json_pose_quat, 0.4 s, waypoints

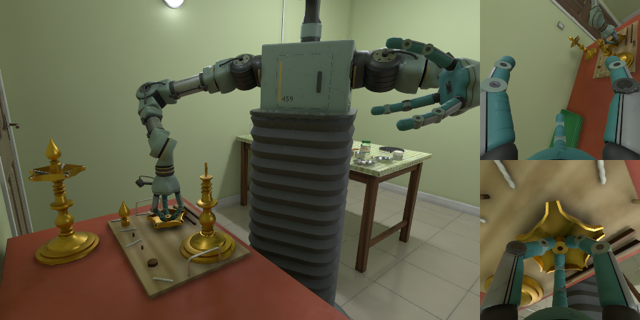R 299 -386 37, 0 0 -100, -98 21 0, 18, tips 0 -17 144, 16 8 144, -15 8 144. L 411 224 453, 25 -96 -10, -88 -18 -43, 142, tips 0 82 147, 71 -41 147, -71 -41 147. Base. Camera 974 185 459, -88 -40 -25, -41 91 1
{"right": {"position": [0.299, -0.386, 0.037], "rotation": [0.001, 0.629, -0.778, 0.000], "gripper": 0.018, "thumb": [0.000, -0.017, 0.144], "index": [0.016, 0.008, 0.144], "middle": [-0.015, 0.008, 0.144]}, "left": {"position": [0.411, 0.224, 0.453], "rotation": [0.281, 0.471, -0.575, 0.607], "gripper": 0.142, "thumb": [0.000, 0.082, 0.147], "index": [0.071, -0.041, 0.147], "middle": [-0.071, -0.041, 0.147]}, "base": [0.000, 0.000, 0.000]}

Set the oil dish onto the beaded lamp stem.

{"right": {"position": [0.299, -0.385, 0.061], "rotation": [0.001, 0.637, -0.771, 0.000], "gripper": 0.003, "thumb": [0.000, 0.006, 0.130], "index": [-0.016, -0.008, 0.118], "middle": [0.017, -0.010, 0.118]}}
